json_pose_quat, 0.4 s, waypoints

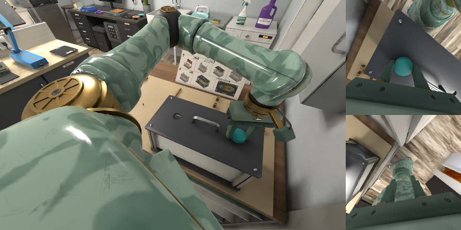R 262 -122 1187, 0 0 -100, -17 -99 0, 38. L 385 141 1061, 0 0 -100, -79 61 0, 46. Base. Head 57 49. Camera 94 65 1412, 35 55 -76, 84 -54 0
{"right": {"position": [0.262, -0.122, 1.187], "rotation": [0.002, 0.996, -0.084, -0.002], "gripper": 0.038}, "left": {"position": [0.385, 0.141, 1.061], "rotation": [0.001, -0.442, 0.897, -0.001], "gripper": 0.046}, "base": [0.000, 0.000, 0.000], "head": [0.999, 0.861]}

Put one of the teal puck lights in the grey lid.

{"left": {"position": [0.385, 0.142, 1.054], "gripper": 0.036}, "head": [0.997, 0.861]}
